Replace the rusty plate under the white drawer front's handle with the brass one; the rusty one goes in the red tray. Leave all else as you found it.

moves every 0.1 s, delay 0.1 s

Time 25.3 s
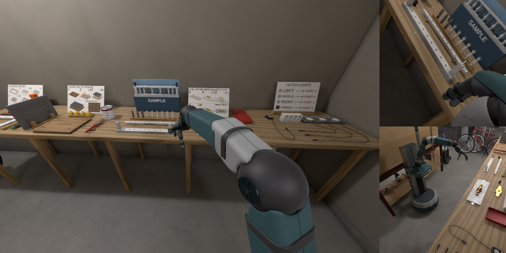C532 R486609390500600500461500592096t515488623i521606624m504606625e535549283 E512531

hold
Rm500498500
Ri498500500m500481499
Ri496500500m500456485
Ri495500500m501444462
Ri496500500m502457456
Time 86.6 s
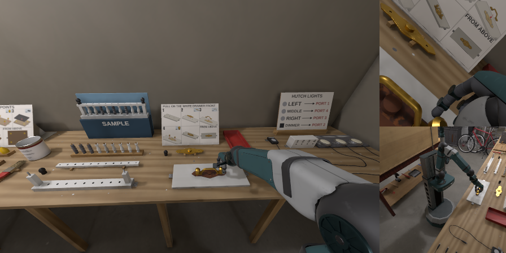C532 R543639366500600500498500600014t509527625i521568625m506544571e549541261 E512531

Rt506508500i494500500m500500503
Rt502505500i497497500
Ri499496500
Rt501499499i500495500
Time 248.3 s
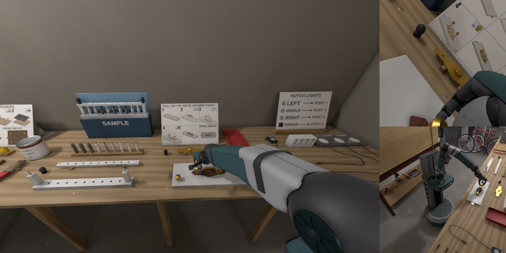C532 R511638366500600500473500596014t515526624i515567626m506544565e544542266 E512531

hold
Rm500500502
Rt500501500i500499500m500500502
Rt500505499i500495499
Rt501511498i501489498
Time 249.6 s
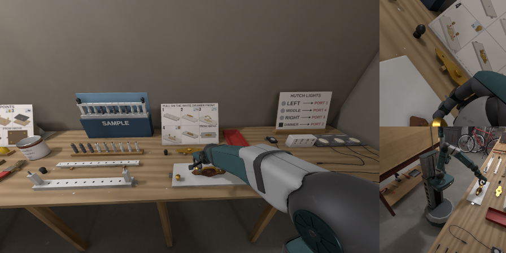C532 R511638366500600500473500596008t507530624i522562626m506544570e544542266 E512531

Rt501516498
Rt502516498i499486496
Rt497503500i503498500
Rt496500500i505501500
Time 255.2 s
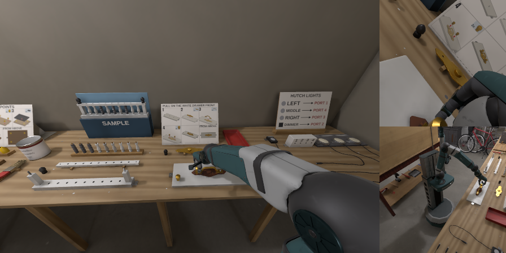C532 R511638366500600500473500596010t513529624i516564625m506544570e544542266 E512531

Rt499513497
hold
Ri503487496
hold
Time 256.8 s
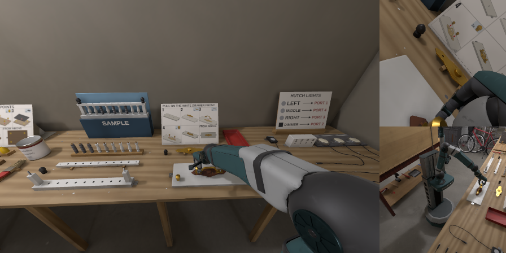C532 R511638366500600500473500596011t515529624i516565626m506544570e544542266 E512531

Ri502487496
hold
hold
hold
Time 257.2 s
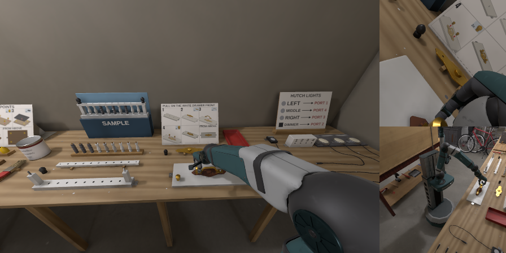C532 R511638366500600500473500596010t512529624i516564626m506544570e544542266 E512531

hold
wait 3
Rt503509498i501491498
Rt502502499i500499499
Rt501496500i500505500
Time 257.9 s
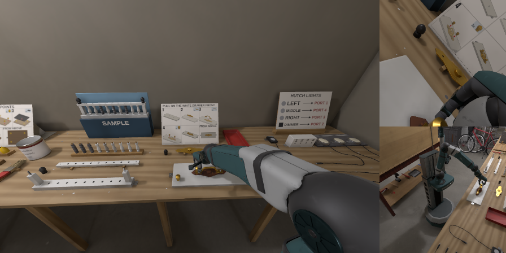C532 R511638366500600500473500596011t513528624i516565626m506544570e544542266 E512531

Rt501496500
hold
Rt501498500
Ri499501500
Ri500499500
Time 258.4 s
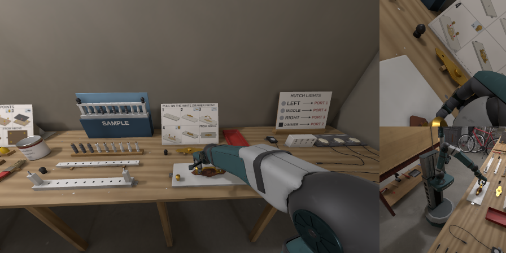C532 R511638366500600500473500596017t515524624i516569626m506544570e544542266 E512531

Ri499500500m500500502
Rm500499503
Rm500499503
Rt501505500i500494499m500500503
hold
Ri500494500
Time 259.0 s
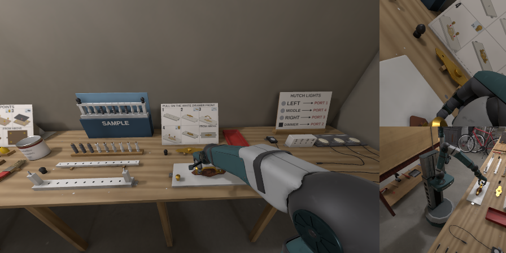C532 R511638366500600500473500596014t515526624i515567625m507543574e544542266 E512531

Rt501500500i500499500
Rt500504499i500496499m500500499
Rt500508498i501492497m500500497
Rt500510497i501490497
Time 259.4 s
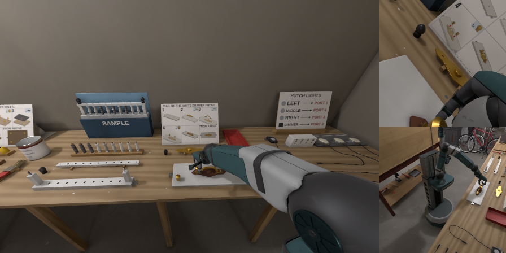C532 R511638366500600500473500596012t515527624i515565625m507543574e544542266 E512531

Rm500500497
Rt501510498i502490498m500500497
Rm500500497
Rm500500497
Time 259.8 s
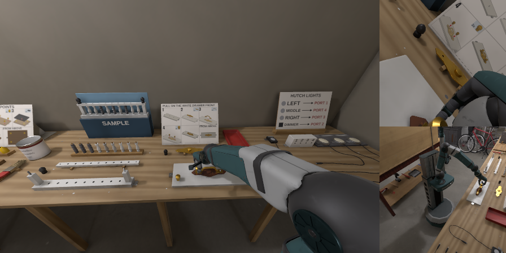C532 R511638366500600500473500596011t515528624i515564625m507544570e544542266 E512531

hold
Ri501490497m500500497
hold
hold
Rm500500497
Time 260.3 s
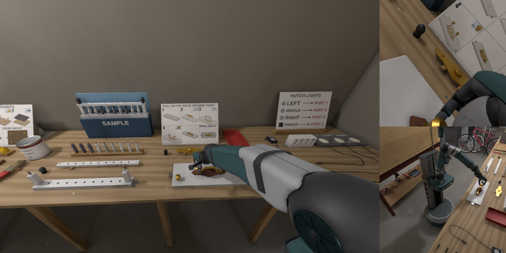C532 R511638366500600500473500596011t515528624i516564625m507544566e544542266 E512531

hold
hold
Rm500501499
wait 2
Rt501507498i501493498m500499501
Rt500497500i500503500m500499502
Rt500495500i500505500m500499503
Rm500500503
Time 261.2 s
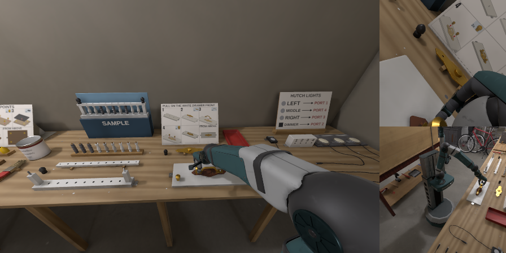C532 R511638366500600500473500596014t515526624i515566625m507543565e544542266 E512531

Rt501497500i499502500m500500503
Rt502499500
Rt502501500i499499500m500500502
Rt501505500i500496500
Rt500511498i501489498
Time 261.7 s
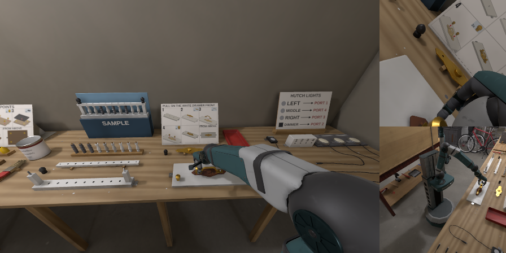C532 R511638366500600500473500596017t517524624i515568625m507543568e544542266 E512531

Rt500515497i502485497m500500501
Rt497513497i502486497
Rm500500501
Rt496512497i503487496
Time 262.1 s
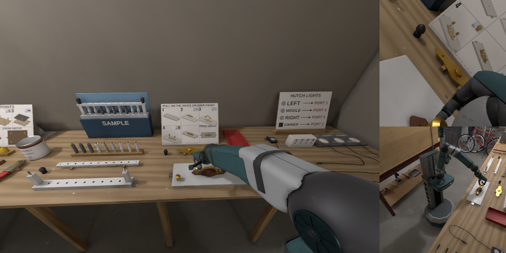C532 R511638366500600500473500596010t516529624i515564626m507543569e544542266 E512531

Rt497513497i505487496
Rt496514497i505486496m500500501
Rt497515497i505486496
Rt498516498i503485496
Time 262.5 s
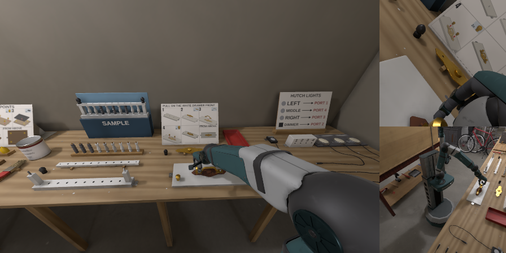C532 R511638366500600500473500596009t510529624i521563626m507543570e544542266 E512531

Rt499516498i502485496
Rt501516498i500485496
Rt497503500i503498500
Rt496499500i504501500
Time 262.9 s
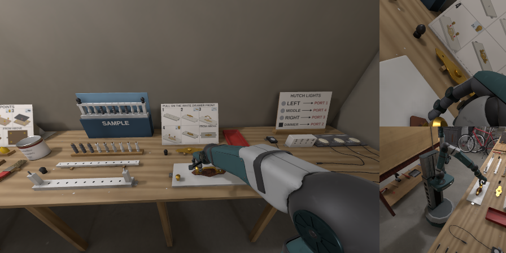C532 R511638366500600500473500596001t502534624i528558625m507543570e544542266 E512531

Rt496497500i504503500
Rt500495500i501505500
Rt507493500i494507500
Rt514492500i486508500
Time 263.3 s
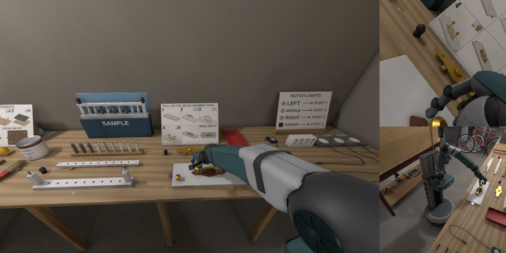C532 R511638366500600500473500596007t499531624i531562626m507543570e544542266 E512531

Rt516494500i484506500
Rt512499500i490501500
Rt506506499i496493499
Rt502513497i501486497
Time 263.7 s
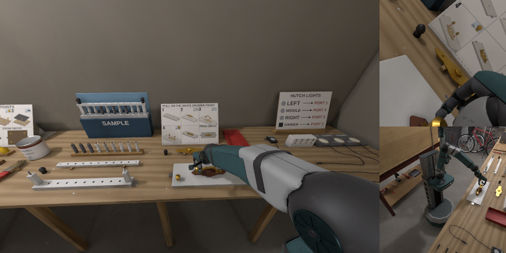C532 R511638366500600500473500596016t516525624i515568626m507543570e544542266 E512531

Rt501514497i502485497
Rt497512497i502487497
hold
Rt496513497i504487496
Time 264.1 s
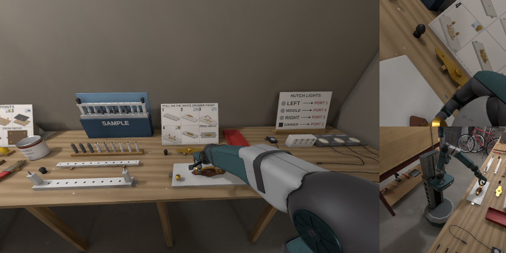C532 R511638366500600500473500596010t515529624i516564626m507543570e544542266 E512531

Rt496514497
Rt496515498i505486496
Rt498516498i504485496
Rt499516498i503485496
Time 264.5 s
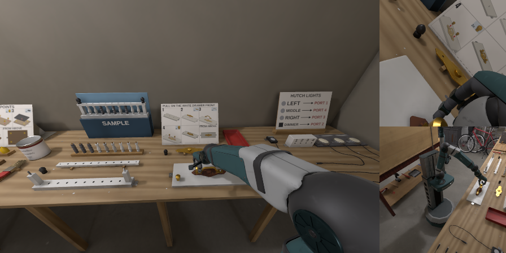C532 R511638366500600500473500596008t508530624i522563626m507543570e544542266 E512531

Rt501516497i501485496
hold
Rt496500500i503500500
Rt495498500i504503500
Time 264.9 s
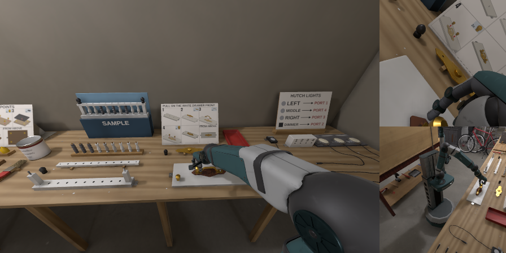C532 R511638366500600500473500596001t502535624i529558625m507543570e544542266 E512531

Rt497496500i502504500
Rt504493500i497507500
Rt511491500i489508500
Rt517492500i485507500
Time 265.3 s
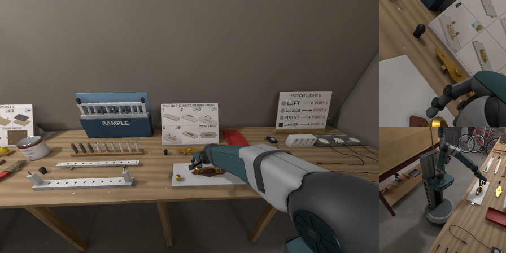C532 R511638366500600500473500596009t501530624i529563625m507543570e544542266 E512531

Rt514497500i488503500
Rt509504499i494496499
Rt503511498i499489498
Rt501515497i501485497
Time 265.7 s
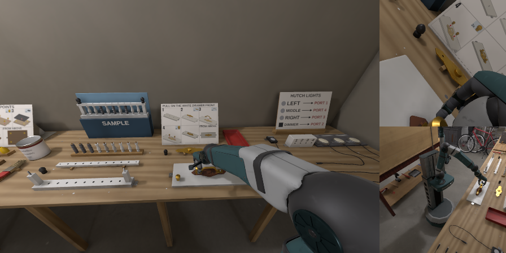C532 R511638366500600500473500596013t517526624i515566625m507543570e544542266 E512531

Rt498512497i502487497
Rt497512498i502487497
Rt497512497i503487496
Rt497512497i503487496
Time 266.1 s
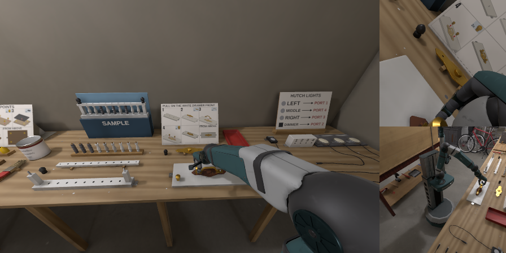C532 R511638366500600500473500596010t515528624i516564626m507543570e544542266 E512531

Rt497513497i503487496
Ri503487496
Rt498514497i503487496
Rt499514497
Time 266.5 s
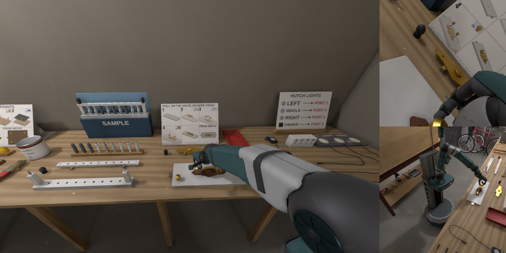C532 R511638366500600500473500596009t511529624i519563625m507543570e544542266 E512531

Ri502487496
Rt498500500i503500500
Rt497497500i503503500
Rt498496500i502504500
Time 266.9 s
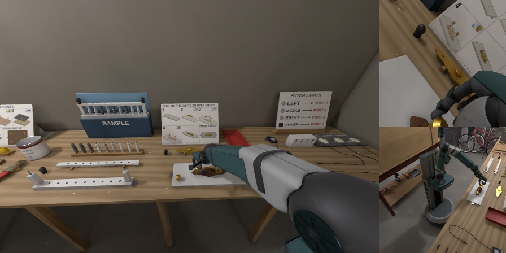C532 R511638366500600500473500596008t507530624i524563626m507543570e544542266 E512531

Rt501496500i499504500
Rt506496500i494504500
Rt509497500i490503500
Rt510498500i491502500
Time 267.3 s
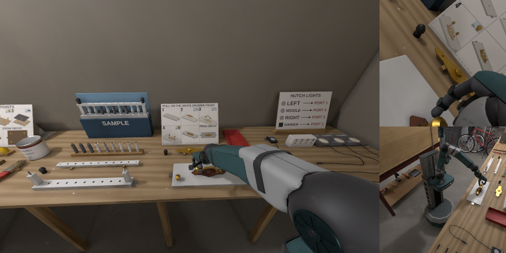C532 R511638366500600500473500596015t509525624i522568626m507543570e544542266 E512531

Rt506502500i495497500
Rt503509499i499490499
Rt501514497i502485497
Rt497513497i502486496
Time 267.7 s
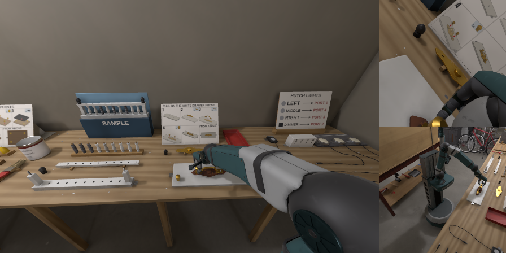C532 R511638366500600500473500596012t517528624i515565626m507543570e544542266 E512531

hold
hold
hold
Rt499512497i502488497
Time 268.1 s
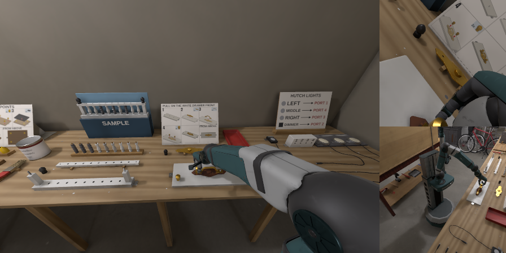C532 R511638366500600500473500596011t514528624i515564625m507543570e544542266 E512531

hold
Ri503488496
Ri503487496
Rt500512497
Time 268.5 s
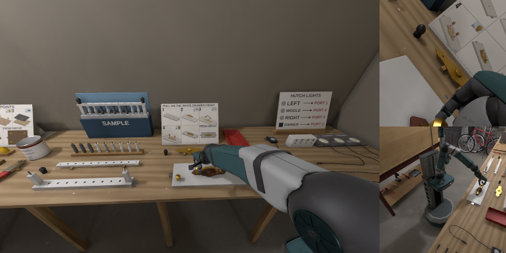C532 R511638366500600500473500596010t513528624i517564625m507543570e544542266 E512531

Rt503512498i501489497
Rt502506499i500494498
Rt501498500i500502500
Rt500495500i501505500
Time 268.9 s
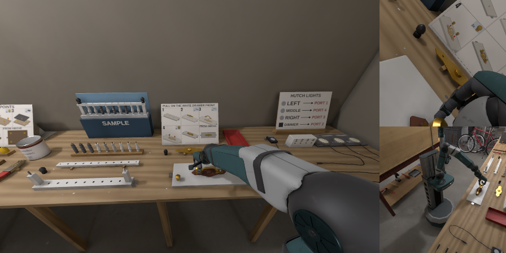C532 R511638366500600500473500596011t513528624i517564625m507543570e544542266 E512531

Ri500504500
Rt501497500
Ri498501500
Rt502499500
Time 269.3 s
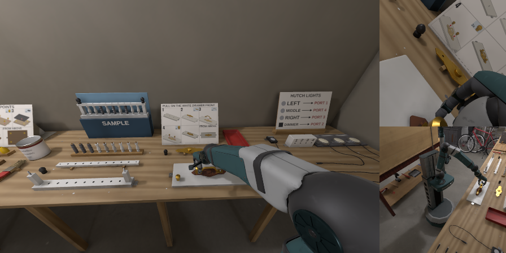C532 R511638366500600500473500596018t514524624i516569625m507543570e544542266 E512531

Rt499500500i501500500
Rt501500500i500501500m499500503
Ri499501500m499500504
Rt502503500i498499500
Rt501505500i499496500
Ri499495500
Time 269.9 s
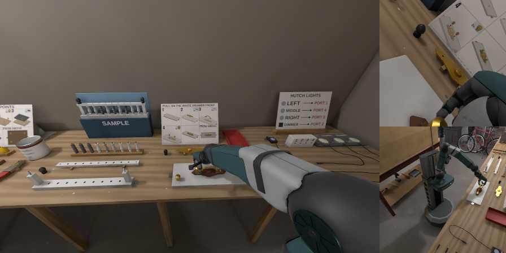C532 R511638366500600500473500596014t515527624i516567626m506543574e544542266 E512531

Rt500504500i500495500
Rt500499500
Rt500503499i500496499
Rt500507498i501492498m500500498
